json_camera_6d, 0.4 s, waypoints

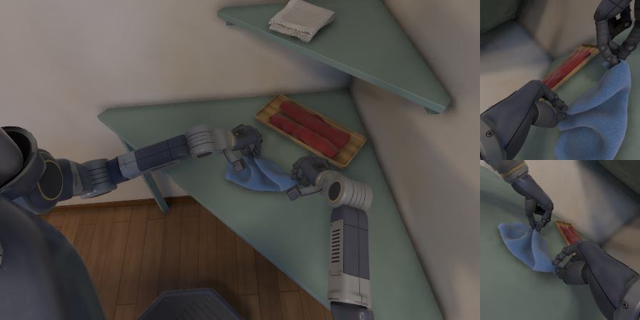R 168 58 829, -12 42 90, -13 -90 41, 0, tips 15 50 122, 25 62 125, 4 40 121, -10 43 56, -22 42 51. L 44 -21 910, 23 44 87, -72 67 -15, 0, tips 13 -36 126, 23 -50 126, 7 -52 126, -10 -40 60, -21 -39 54. Base. Camera 776, -5 -59 -81
{"right": {"position": [0.168, 0.058, 0.829], "rotation": [-0.985, 0.068, -0.158, -0.128, -0.903, 0.409], "gripper": 0.000, "thumb": [0.015, 0.050, 0.122], "index": [0.025, 0.062, 0.125], "middle": [0.004, 0.040, 0.121], "ring": [-0.010, 0.043, 0.056], "little": [-0.022, 0.042, 0.051]}, "left": {"position": [0.044, -0.021, 0.910], "rotation": [0.649, 0.596, -0.473, -0.725, 0.673, -0.146], "gripper": 0.000, "thumb": [0.013, -0.036, 0.126], "index": [0.023, -0.050, 0.126], "middle": [0.007, -0.052, 0.126], "ring": [-0.010, -0.040, 0.060], "little": [-0.021, -0.039, 0.054]}, "base": [0.000, 0.000, 0.000]}

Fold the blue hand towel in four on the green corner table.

{"right": {"position": [0.168, 0.055, 0.823], "rotation": [-0.985, 0.068, -0.158, -0.128, -0.903, 0.410], "gripper": 0.001, "thumb": [0.017, 0.064, 0.115], "index": [0.023, 0.051, 0.122], "middle": [0.004, 0.038, 0.120], "ring": [-0.011, 0.043, 0.055], "little": [-0.022, 0.042, 0.051]}, "left": {"position": [0.042, -0.026, 0.902], "rotation": [0.645, 0.592, -0.484, -0.728, 0.669, -0.152], "gripper": 0.000, "thumb": [0.017, -0.062, 0.116], "index": [0.020, -0.037, 0.121], "middle": [0.006, -0.042, 0.120], "ring": [-0.010, -0.041, 0.057], "little": [-0.021, -0.041, 0.051]}, "base": [0.000, 0.000, 0.000]}
